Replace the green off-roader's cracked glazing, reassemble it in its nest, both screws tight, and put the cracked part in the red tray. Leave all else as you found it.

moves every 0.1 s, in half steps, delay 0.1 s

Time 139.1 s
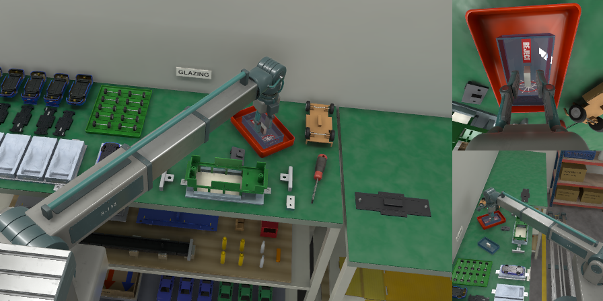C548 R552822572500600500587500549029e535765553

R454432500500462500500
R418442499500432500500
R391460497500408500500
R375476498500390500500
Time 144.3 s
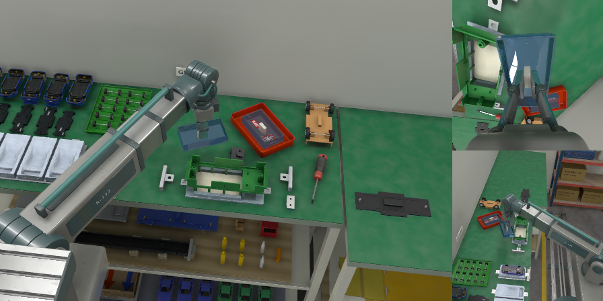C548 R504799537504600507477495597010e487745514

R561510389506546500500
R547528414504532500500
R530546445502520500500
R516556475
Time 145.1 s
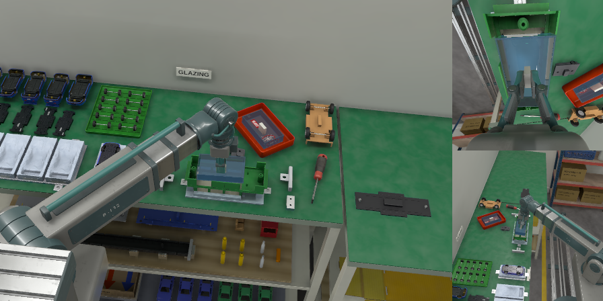C548 R517809514506599509510490599010e495754492

R500502500
hold
hold
R498508500
R496514500
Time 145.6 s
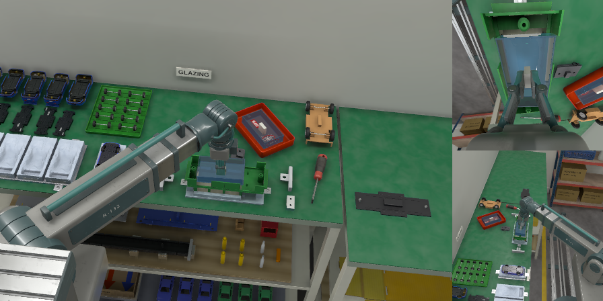C548 R517810514506599509510490599010e495755492

R496518498
R496516498
R494516497
R492512495496500500500
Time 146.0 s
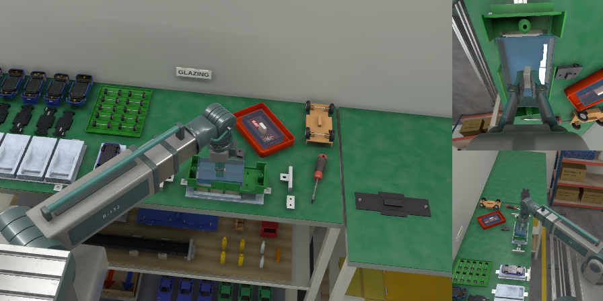C548 R516812514506599510510489599011e495756492

R492512497490500503500
R496508500486500505500
R500508502485500507500
R502508502487500509500
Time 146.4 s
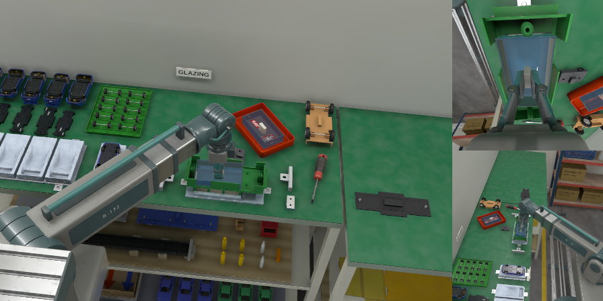C548 R515814514505600505510495599010e494758493

R502508502493500509500
R504508502
R502506502
hold
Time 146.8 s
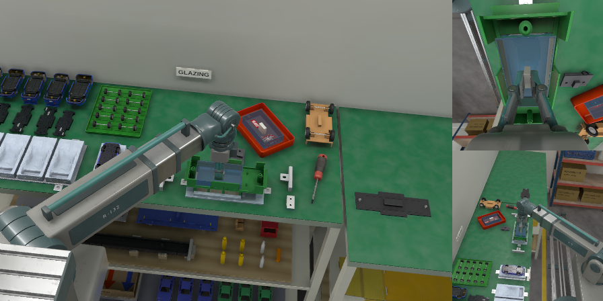C548 R516816514500600500510500599010e497759497

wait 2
R500506502
R502514502
R502524502
R500530500
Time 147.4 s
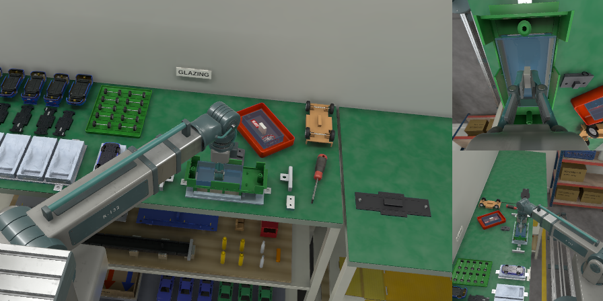C548 R516817514500600500510500599010e498760497

R500530500
R500524500
hold
R500506500
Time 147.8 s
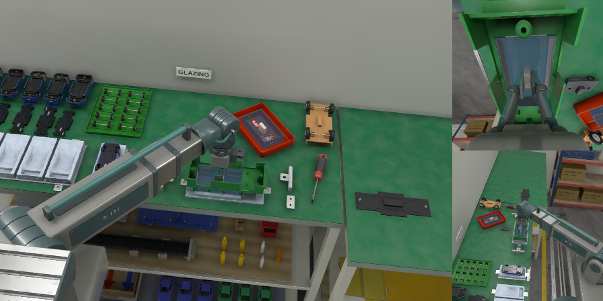C548 R516822514500600500510500599010e498764497

hold
hold
R500502500500500500519
hold
hold
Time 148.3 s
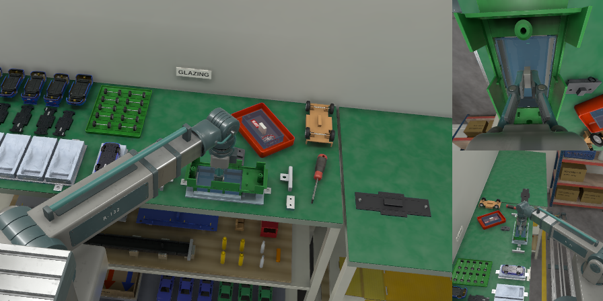C548 R516822514500600500510500599011e498765497

hold
hold
hold
R500488500
R500472500
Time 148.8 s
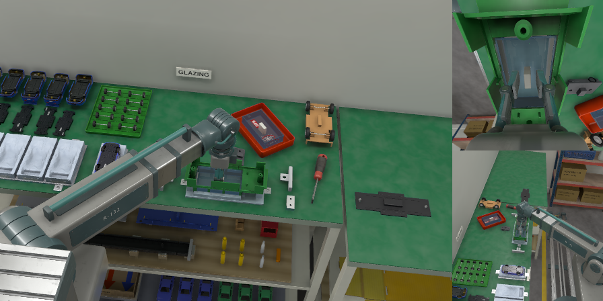C548 R516823514500600500510500599029e498765497

R500452500
R500438500
R502428502500500502500
R502424504
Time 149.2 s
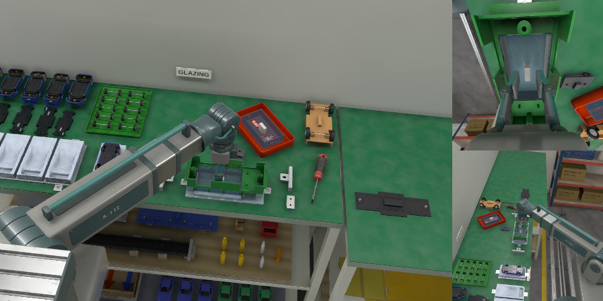C548 R516816515500600500510500599029e498759497

R514432521500500506500
R530446550501500510500
R549466580501500516500
R563486601502500522500
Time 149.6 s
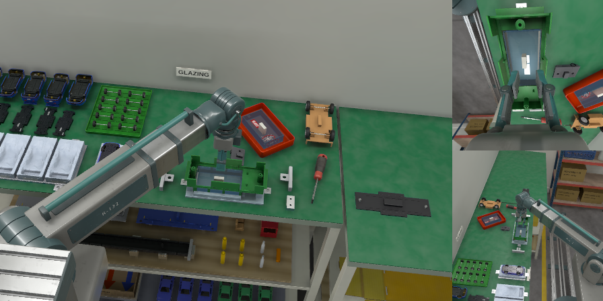C548 R518804518498600501510500599029e501750500

R567506609502500524500
R565522607502500524500
R553534588502500520500
R535542559
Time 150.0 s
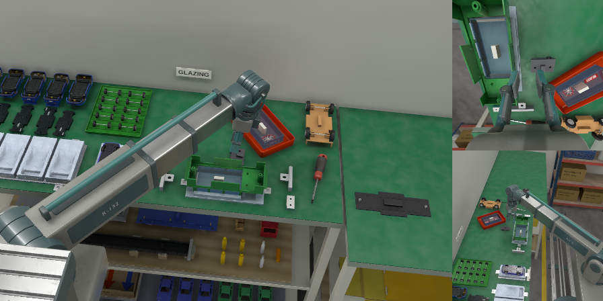C548 R529804535485599501510500599029e519749517

R519538531502500506500
hold
hold
hold
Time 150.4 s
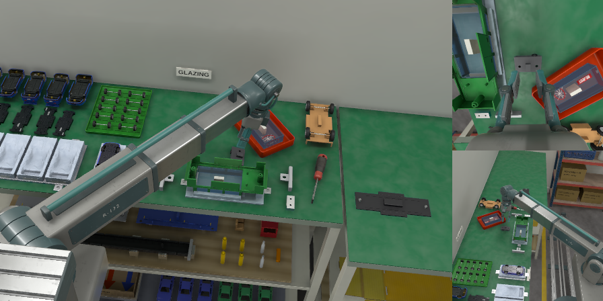C548 R533810543479598502510500599029e527755524

hold
R500522500
R500542500498500502500
R500562500
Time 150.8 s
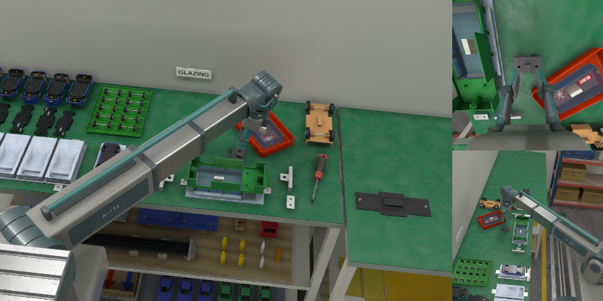C548 R533812543479598503510500599029e527756524

R502568500
R500562500
R500548500
R500530500
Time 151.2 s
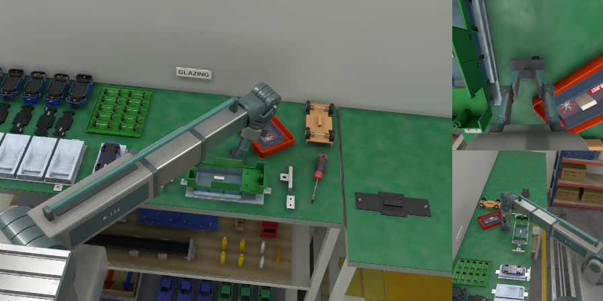C548 R533822543478598502510500599029e528765525

hold
hold
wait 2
R500500500500500500478
hold
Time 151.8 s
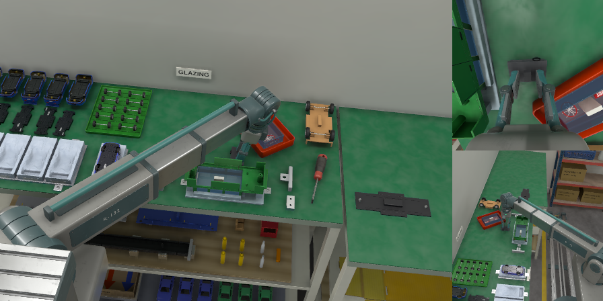C548 R533825543478598502510500599029e528768525

hold
hold
hold
hold
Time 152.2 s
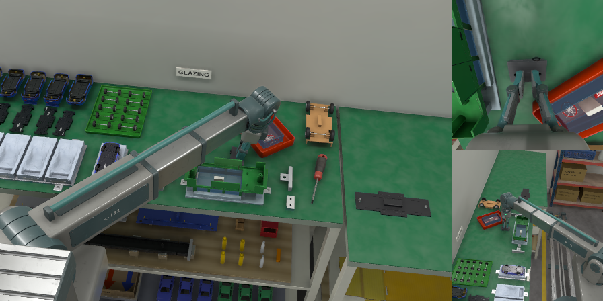C548 R533825543478598502510500599012e528768525

R500490500
R500472500
R500454498500500498504
R500440496500500496500
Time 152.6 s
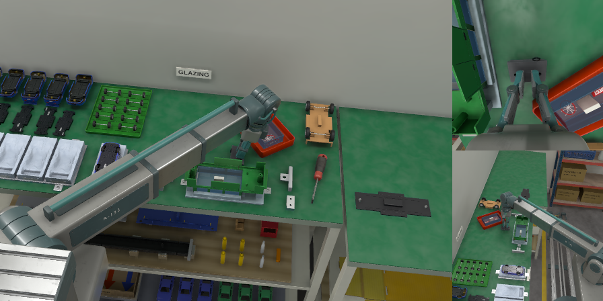C548 R533822543478598502510500599012e528767525

R499430492500500494500
R501422488499500492500
R504418478499500490500
R505414461499500486500
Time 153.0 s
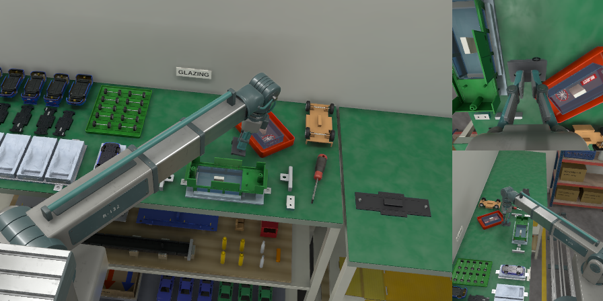C548 R534810541482598502510500599012e526757524

R507424435499500484500
R508444405499500482500
R509472387499500482500
R508500383499500484500
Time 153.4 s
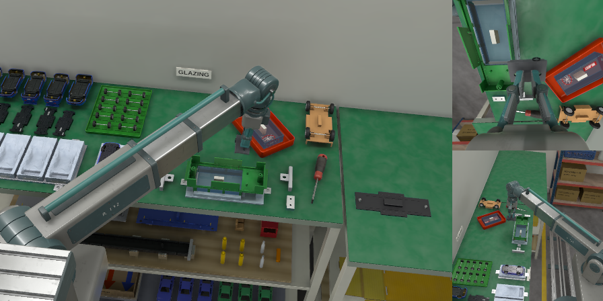C548 R535799530491600501510500599012e522745515

R508524401499500488500
R504544431497500492500
R503554464498500494500
R501554486
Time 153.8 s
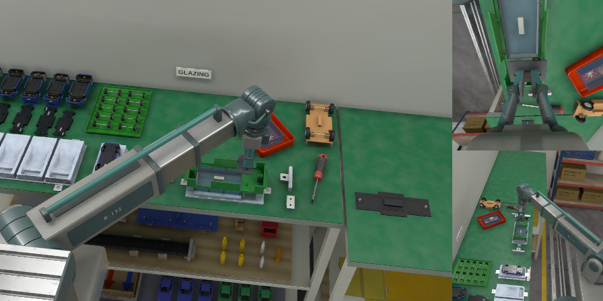C548 R536803514498600501510500599012e518747499

R502542496
hold
R500510500
hold
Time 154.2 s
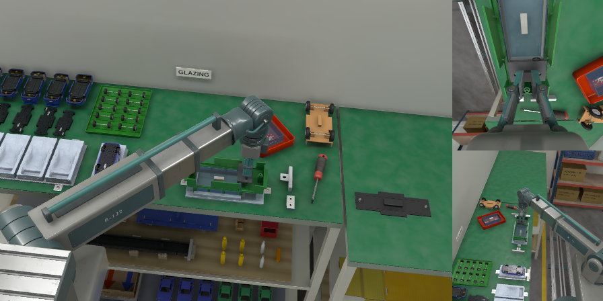C548 R536809513499600500510500599012e517754498

hold
R502508496
R503514494
R505520494
R504522498
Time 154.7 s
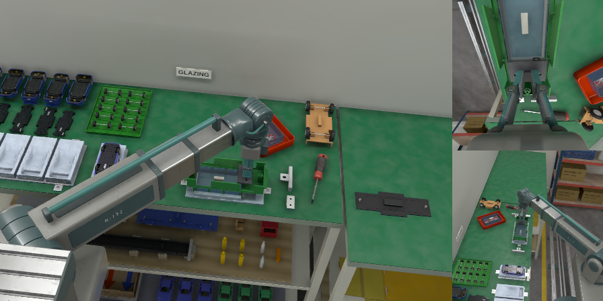C548 R536810513499600500510500599012e517755497

R502524500
R500522500
hold
hold
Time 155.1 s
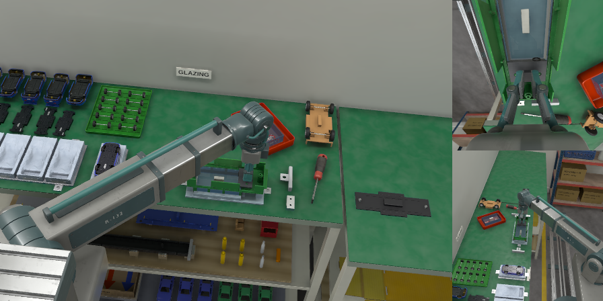C548 R537814512499600500510500599012e518758497

R500502500
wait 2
R500502500500500502510
R500502500500500502507
hold
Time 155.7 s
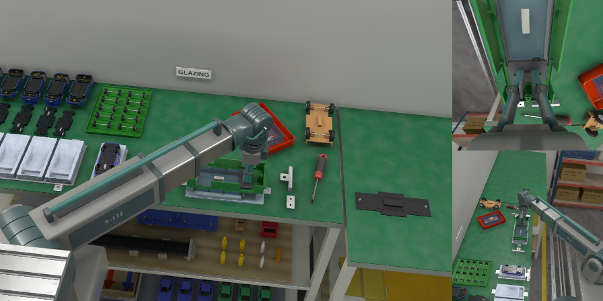C548 R537815512499600500510500599012e517758497

hold
hold
hold
R500488500
R500468500
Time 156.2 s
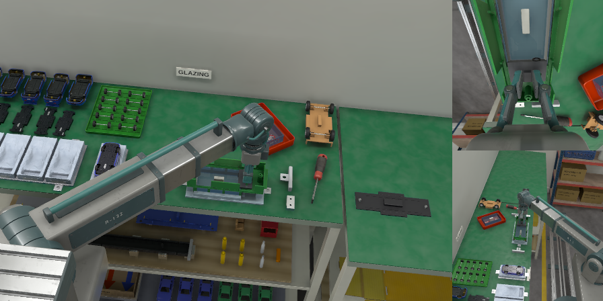C548 R537815512498600500510500599018e518759497

R506444505500496500500
R518430519502490498500
R540436543500476500500
R568454573500460500500
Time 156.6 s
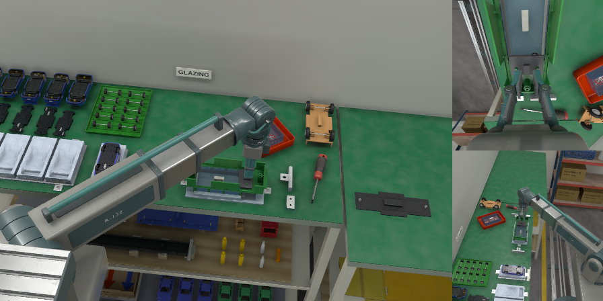C548 R538808513499600500508500600019e519752498

R592476599500442500500
R608490614502428500500
R612496619502416498500
R614500621502408498500
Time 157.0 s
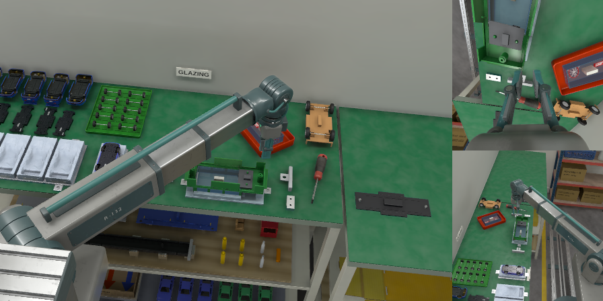C548 R551801527499600500479500598019e532747512

R614500621500404498500
R614500619500402500500
R614500619502404500500
R612500619502408500500
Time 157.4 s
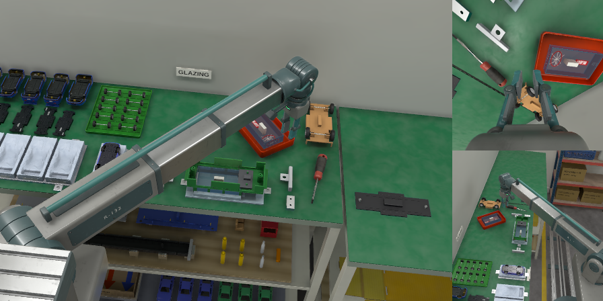C548 R571801548499600500431500572019e552746532

R612502619502416498500
R610504617502424498500
R595512603500440498500
R571522576500460498500
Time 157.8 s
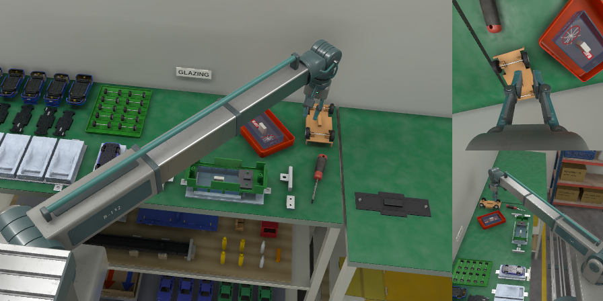C548 R590801568499600500404499530019e571746552

R542524547500478498500
R522516520502490500500
hold
R502502500
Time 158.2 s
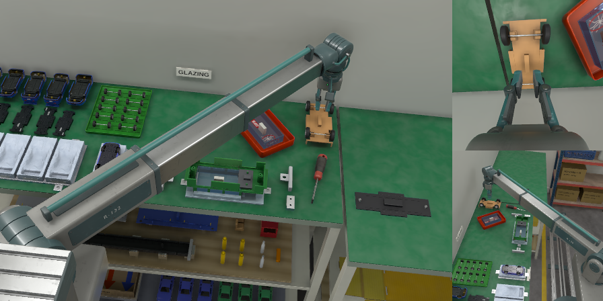C548 R599805578500600500401500511019e580749562

hold
hold
R500518500500500500512
R500536500
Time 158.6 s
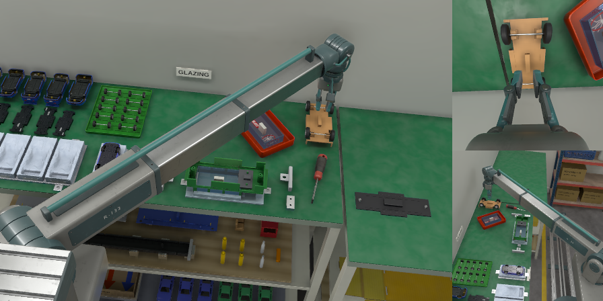C548 R599805578500600500401500511019e581750562

R500548500
R500548500
R498544500
R500540500
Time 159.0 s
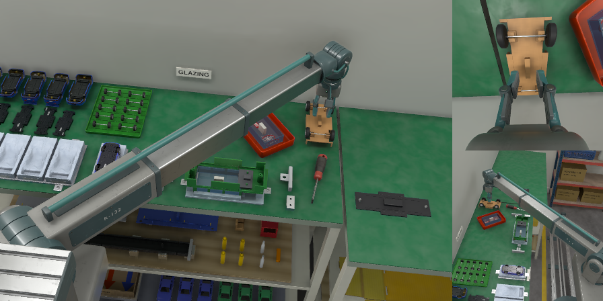C548 R599813578500600500401500511031e581756562

R500538502
R500536500
R500526500
hold
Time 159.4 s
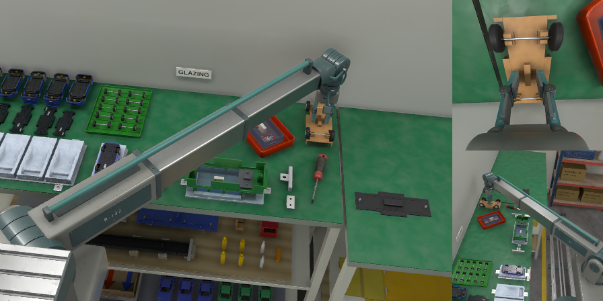C548 R599819579500600500401500511031e581762562

hold
hold
R500500500500500500476
hold
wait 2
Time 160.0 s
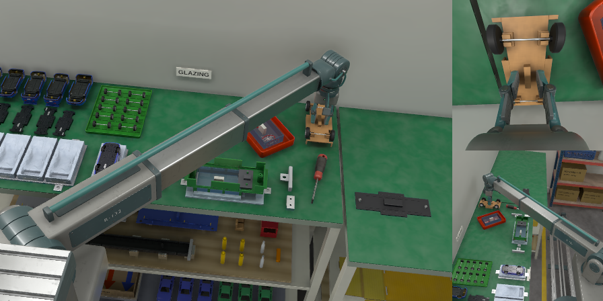C548 R599820578500600500401500511030e581763562

hold
hold
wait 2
R500496500500500500496
R500480500500500500504
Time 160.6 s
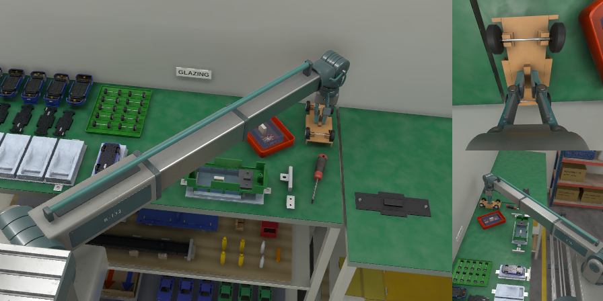C548 R599820578500600500401500511010e581763562

R498460498500504500500
R496440496500510500500
R489428493500516500500
R479420484500522500500
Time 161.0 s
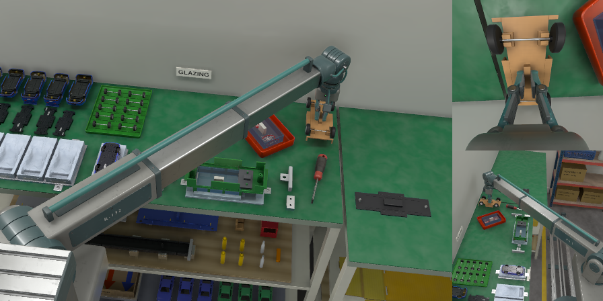C548 R599815578500600500401500513010e580758562

R464416473502530500500
R442426453502538500500
R422442436502546500500
R403464420502556500500
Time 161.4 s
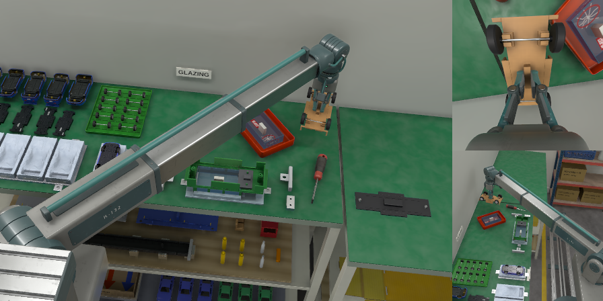C548 R594801574500600501404500529010e575746557

R388482411502566500500
R382492405502572502500
R378498404502576502500
R377500402504576504500
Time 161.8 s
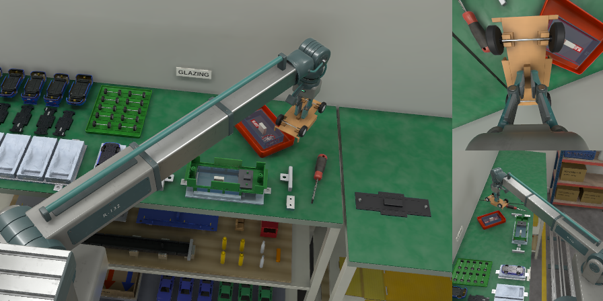C548 R576797560501600503421499561010e557742542

R377500402504578504500
R377500402504576504500
R378500404502574504500
R378500404502570504500
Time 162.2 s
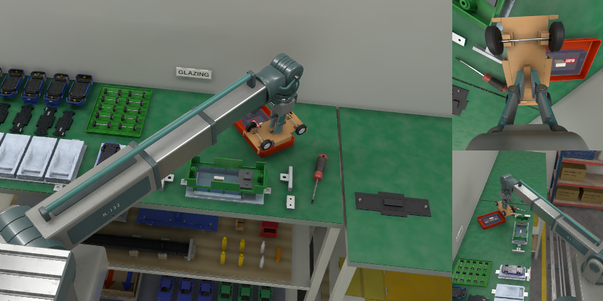C548 R555797543501600505455496589010e536743524

R380498404502566504500
R382498403502558504500
R388500409502550504500
R410510429502536504500
